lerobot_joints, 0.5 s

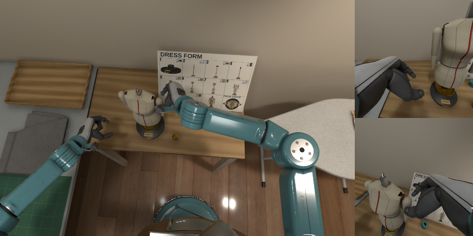R joints 102 3 -90 82 60 -62 104, 546 147 334, 2 53 -85, 100 -8 -3, 22, tips 15 21 124, 15 72 125, 7 43 73. L joints 52 93 -64 123 53 -30 88, 458 361 223, 24 -52 -82, -91 -42 0, 25, tips 15 -20 124, 15 -75 126, 6 -44 74. Torso joints 350. Base. Camera 217 65 1095, 33 3 -95, 7 -100 -1
{"right_j1.pos": 102.0, "right_j2.pos": 3.4, "right_j3.pos": -90.1, "right_j4.pos": 82.0, "right_j5.pos": 59.7, "right_j6.pos": -61.5, "right_j7.pos": 103.9, "right_grip.pos": 23, "right_thumb_x.pos": 15.0, "right_thumb_y.pos": 20.7, "right_thumb_z.pos": 124.4, "right_index_x.pos": 15.2, "right_index_y.pos": 72.4, "right_index_z.pos": 125.5, "right_middle_x.pos": 6.5, "right_middle_y.pos": 43.5, "right_middle_z.pos": 72.9, "left_j1.pos": 52.2, "left_j2.pos": 93.4, "left_j3.pos": -64.2, "left_j4.pos": 123.1, "left_j5.pos": 52.5, "left_j6.pos": -30.1, "left_j7.pos": 88.4, "left_grip.pos": 26, "left_thumb_x.pos": 14.8, "left_thumb_y.pos": -19.6, "left_thumb_z.pos": 124.2, "left_index_x.pos": 14.9, "left_index_y.pos": -74.6, "left_index_z.pos": 125.7, "left_middle_x.pos": 6.4, "left_middle_y.pos": -43.8, "left_middle_z.pos": 73.8, "t1.pos": 350.4, "forward.pos": 0.0, "left.pos": 0.0, "turn_left.pos": 0.0}

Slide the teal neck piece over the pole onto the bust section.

{"right_j1.pos": 100.4, "right_j2.pos": 14.2, "right_j3.pos": -89.8, "right_j4.pos": 96.0, "right_j5.pos": 52.6, "right_j6.pos": -65.7, "right_j7.pos": 115.3, "right_grip.pos": 38, "right_thumb_x.pos": 15.0, "right_thumb_y.pos": 11.7, "right_thumb_z.pos": 124.4, "right_index_x.pos": 15.2, "right_index_y.pos": 82.5, "right_index_z.pos": 125.5, "right_middle_x.pos": 6.5, "right_middle_y.pos": 43.7, "right_middle_z.pos": 73.7, "left_j1.pos": 52.2, "left_j2.pos": 93.4, "left_j3.pos": -64.2, "left_j4.pos": 123.1, "left_j5.pos": 52.6, "left_j6.pos": -30.2, "left_j7.pos": 88.3, "left_grip.pos": 25, "left_thumb_x.pos": 14.7, "left_thumb_y.pos": -19.8, "left_thumb_z.pos": 124.2, "left_index_x.pos": 14.7, "left_index_y.pos": -74.5, "left_index_z.pos": 125.7, "left_middle_x.pos": 6.4, "left_middle_y.pos": -43.9, "left_middle_z.pos": 74.0, "t1.pos": 350.1, "forward.pos": 0.0, "left.pos": 0.0, "turn_left.pos": 0.0}
